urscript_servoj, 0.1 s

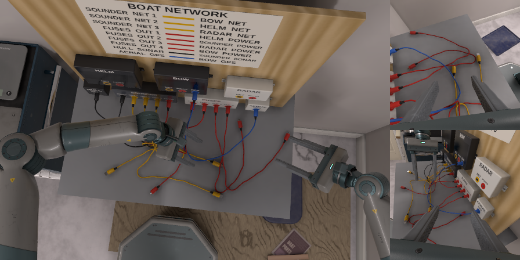R joints 43 76 -46 100 -57 54 -58, 575 -385 262, 37 72 -59, 89 -46 0, 75. L joints 80 20 -95 93 -81 55 -35, 553 -93 161, -11 -52 -84, -98 20 1, 77. Torso joints 829. Base. Camera 394 -110 1271, 21 2 -98, 11 -99 0
servoj([0.7430, 1.3300, -0.8069, 1.7426, -0.9963, 0.9364, -1.0049]) # right
rq_move(107) # right
servoj([1.3932, 0.3487, -1.6555, 1.6157, -1.4107, 0.9537, -0.6063]) # left
rq_move(102) # left
set_torso([0.829])
set_base([0.000, 0.000, 0.0000])

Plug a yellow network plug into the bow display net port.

servoj([0.7357, 1.3324, -0.8024, 1.7362, -0.9777, 0.9395, -1.0312]) # right
servoj([1.3073, 0.2169, -1.6815, 1.4702, -1.4431, 0.9275, -0.6944]) # left
